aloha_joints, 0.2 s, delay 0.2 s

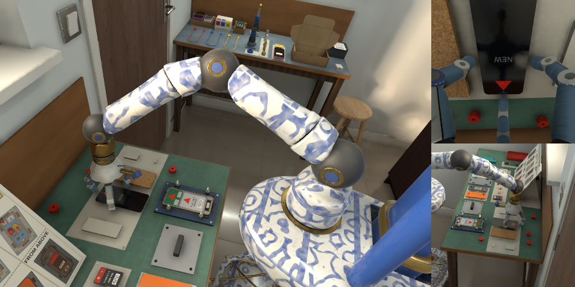R joints 11 65 39 75 -43 55 -33, 615 108 18, -1 1 -100, 37 93 1, 89, tips 0 -53 147, 45 26 147, -45 27 147. Torso joints 542. Base. Camera 213 526 737, 18 -72 -66, -93 -35 13
[0.196, 1.140, 0.672, 1.307, -0.749, 0.953, -0.574, 0.63, 0.000, -0.053, 0.147, 0.045, 0.026, 0.147, -0.045, 0.027, 0.147, 0.542, 0.000, 0.000, 0.000]

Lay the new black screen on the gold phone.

[0.194, 1.149, 0.667, 1.305, -0.752, 0.943, -0.573, 0.59, 0.000, -0.048, 0.147, 0.041, 0.024, 0.147, -0.041, 0.023, 0.147, 0.542, 0.000, 0.000, 0.000]
